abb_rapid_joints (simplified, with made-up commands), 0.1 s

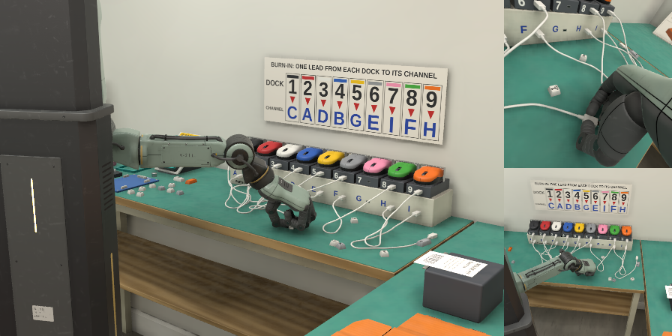R joints 73 -5 93 7 -49 15, 270 -445 -3, 27 2 -96, 8 -100 0, 1, tips 22 41 128, 24 70 130, 8 52 85, -14 49 75. Torso joints 735. Base. Camera -1298 -672 552, 95 20 -24, 21 -98 0
MoveAbsJ [73.4,-4.6,92.8,6.9,-48.9,14.6], v10, fine, tool0;
g_MoveTo 0.5;
Set_thumb [22.3,41.4,127.7];
Set_index [24.4,69.6,130.0];
Set_middle [8.3,52.4,84.8];
Set_ring [-13.5,48.8,74.8];
Set_torso [735.5];
Set_base [0.0,0.0,0.0];

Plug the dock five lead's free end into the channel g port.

g_MoveTo 0.0;
Set_thumb [23.5,52.3,123.6];
Set_index [26.8,58.6,124.9];
Set_middle [8.3,52.3,80.8];
Set_ring [-13.5,49.3,71.8];
